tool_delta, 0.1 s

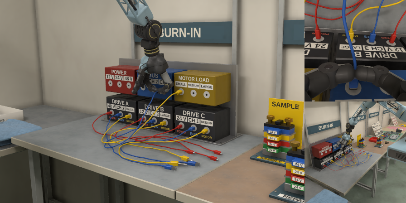R 18 292 1615, 12 95 30, -79 -9 60, 0, tips 0 -12 157, 30 108 170, 0 8 159, -30 113 166. Camera 1330, -1 20 98, 100 3 0

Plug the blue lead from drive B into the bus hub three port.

R488499502500500500501t500512493i500503497m500482489r500494504
